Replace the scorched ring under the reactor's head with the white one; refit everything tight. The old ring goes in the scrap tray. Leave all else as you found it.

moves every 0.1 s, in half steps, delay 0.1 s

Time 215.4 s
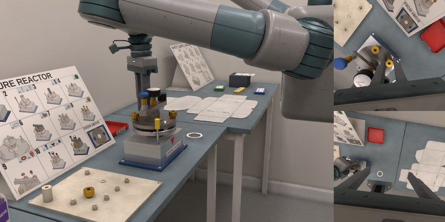C516 R494516565500600500542500591128e564466610 L481572506502600498444503583024e472490424

L503488500496356502500e509470511
L503488500498354503500e510468510
L503490500498354503500e510468510
L503490500497354505500e510468510
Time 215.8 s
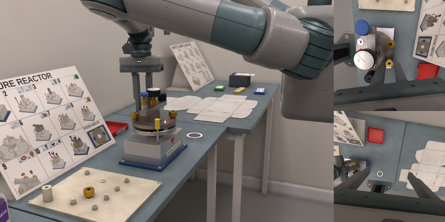C516 R494516565500600500542500591128e564466610 L481572506502600497401502512024e473485425

L503490500497356505500e511468513
L503490500497356505500e512466514
L503490500497356505500e514464515
L503490500497356505500e516462516
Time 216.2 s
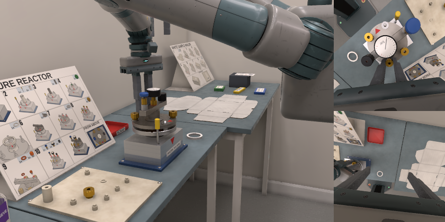C516 R494516565500600500542500591128e564466610 L481572506502600497419500441024e475479426

L503490500497354505500e517462517
L503490500495352504500e518460520
L503490500495350504500e520458524
L503490500494350505500e522454528
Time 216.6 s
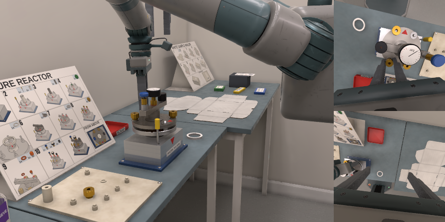C516 R494516565500600500542500591128e564466610 L481572506502600498503498400024e478473428

L501498498495358504500e520460527
L501500498498398503500
L501500498499446502500
hold
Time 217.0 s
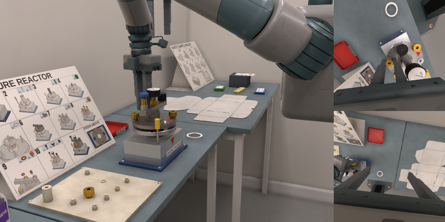C516 R494516565500600500542500591128e564466610 L481571506502600497575497434024e482465431

hold
hold
hold
L500470497500502500500
L491444496500508500500
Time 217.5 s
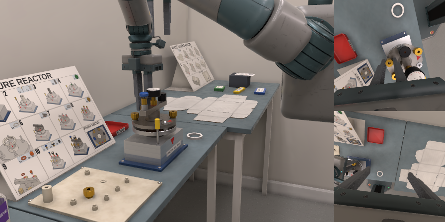C516 R494516565500600500542500591128e564466610 L481571506502600497580497440024e482464432

L458436483503530500500
L428450460501556498500
L419472420501574498500
L432488382503580500500
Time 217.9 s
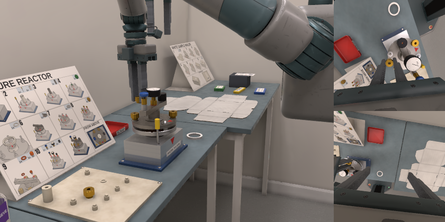C516 R494516565500600500542500591128e564466610 L476563503502600498570497429024e483464426

L449494358503582500500
L460498350503584500500e514548353
L457512354502584501500e519554366
L451530362500584500500e519562381
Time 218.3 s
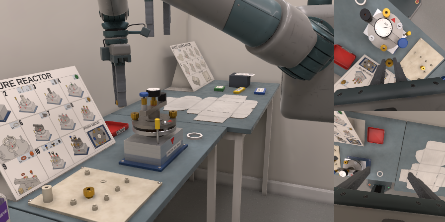C516 R494516565500600500542500591128e564466610 L465561482502600499529498404024e483472402

L442552372500584500500e513580396
L436566380500584500500e509600405
L432576385502584501500e512594418
L434580386502584501500
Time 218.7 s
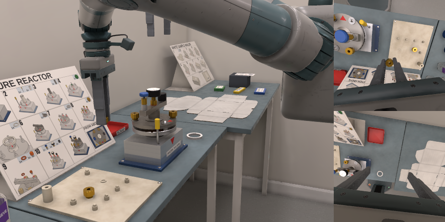C516 R494516565500600500542500591128e564466610 L457567461501600499486499401024e486485382

L434582389500584503500
L440584395500582503500
L455590421500578503500
L472594450500568503500e498544489
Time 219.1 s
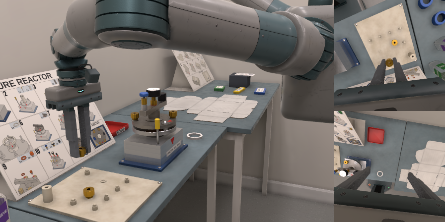C516 R494516565500600500542500591128e564466610 L444583440501600500436500423024e489498370

L488584479500546503500
L497564493
L503542500500508500500e493528507
L502526501e495526504
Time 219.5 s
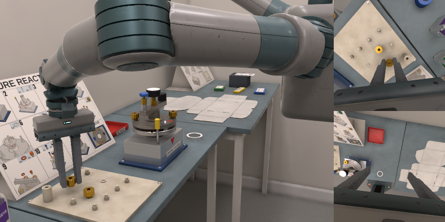C516 R494516565500600500542500591128e564466610 L440598433500600500415500447024e489505368

L502514501
hold
hold
hold
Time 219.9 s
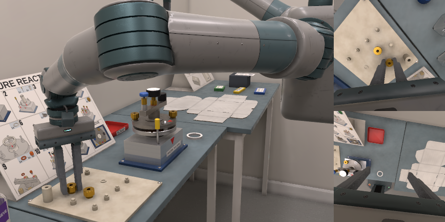C516 R494516565500600500542500591128e564466610 L440602433500600500415500448024e489508368

hold
hold
L503502500500500500511
hold
hold
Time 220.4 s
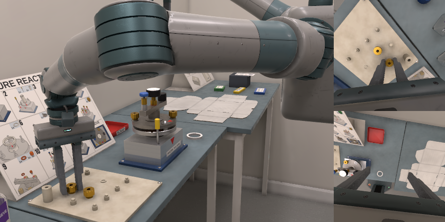C516 R494516565500600500542500591128e564466610 L440602433500600500415500448035e489508368

hold
L503480502
L503456502
L514426508502524501495
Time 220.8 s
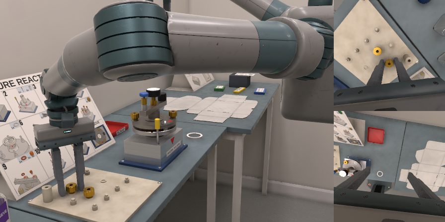C516 R494516565500600500542500591128e564466610 L440602433501600500415500448035e489508368

L533404516502566501500
L561400529499606502500
L587410540499630502500e511472491
L607424550497638500500e507470497
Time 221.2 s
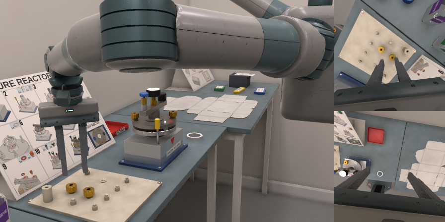C516 R494516565500600500542500591128e564466610 L444588435499600501403500476035e491505365

L615432553498640499500e503470502
L618434555498640499500e499472509
L618436555498642499500e493470520
L620436556497642500500e489466526
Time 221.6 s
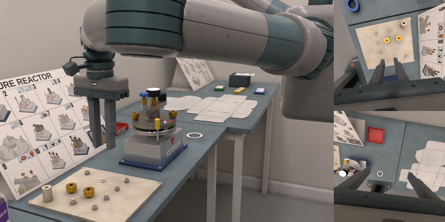C516 R494516565500600500542500591128e564466610 L462576444498600500416498555030e493500365

L620436556496642499500e483462534
L618442562496642499500e476456551
L611452575496642499500e465454573
L602468591496642499500e453454597
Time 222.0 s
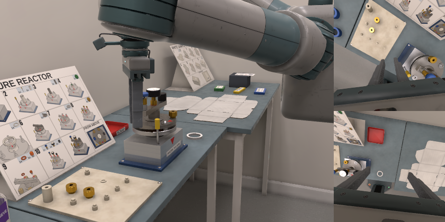C516 R494516565500600500542500591128e564466610 L482565454497600500485500599030e491493369

L595482605497640498500e444462622
L589494616495640497500e441464645
L586498621497642498500e446472658
L571500620496642499500e451484657
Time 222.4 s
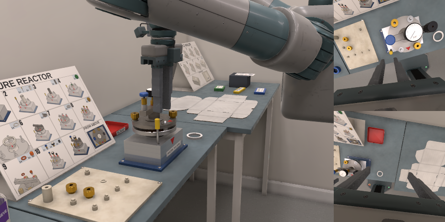C516 R494516565500600500542500591128e564466610 L497561470497600499563503577030e483486388

L545500616496642499500e460502646
L515508599496626499500e467518614
L493520571498602499500e476532574
L487532542500568500500
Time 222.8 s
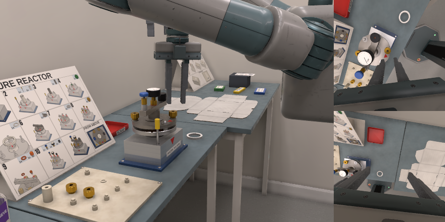C516 R494516565500600500542500591128e564466610 L506561490496600499600504506030e475484413

L489536519
L495536507502514501500
L502536501
L502534501
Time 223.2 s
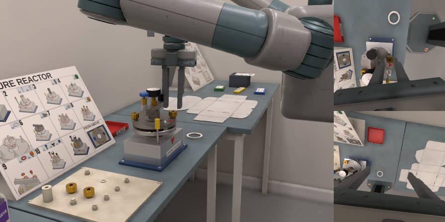C516 R494516565500600500542500591128e564466610 L504567495496600499597503476030e473489419

L503530500
L501522498
L501512498
hold
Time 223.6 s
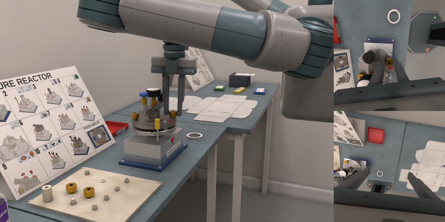C516 R494516565500600500542500591128e564466610 L504573495496600500597504475030e471493419

hold
hold
L503498500500500500470
hold
hold
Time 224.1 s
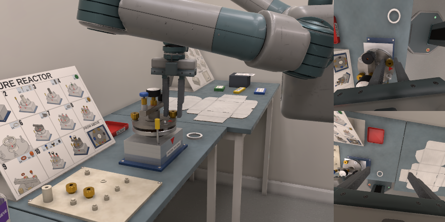C516 R494516565500600500542500591128e564466610 L504574495496600500597504475025e471494419

hold
L503498500500492500500
L503498500502452501500e502492501
L503498500504406501500
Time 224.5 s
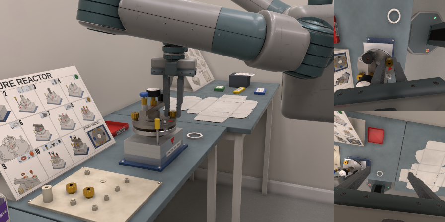C516 R494516565500600500542500591128e564466610 L504574495497600499598503478024e471494419

L503498500506372502500e506482502
L503498500505360503500
L503498500505356503500e503482502
L503498500503356502500e504482505
